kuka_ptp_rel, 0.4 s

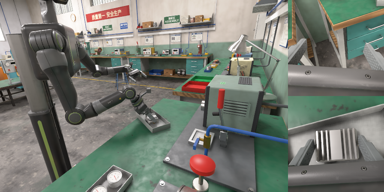R joints 5 -1 105 -1 -75 -1, 535 -216 20, 58 2 -82, 3 -100 0, 83. L joints 18 39 69 104 -71 85, 587 334 116, 45 -81 -37, -89 -39 -21, 110. Torso joints 789. Camera 337 -1002 445, 19 92 -34, 97 -22 -6

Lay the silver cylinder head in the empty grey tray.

R: PTP_REL {A1 0.02, A2 -0.04, A3 -0.28, A4 -0.11, A5 0.26, A6 -0.04}
R: GRIP(102.3)
L: PTP_REL {A1 0.08, A2 -0.05, A3 -0.08, A4 -0.08, A5 -0.03, A6 0.02}
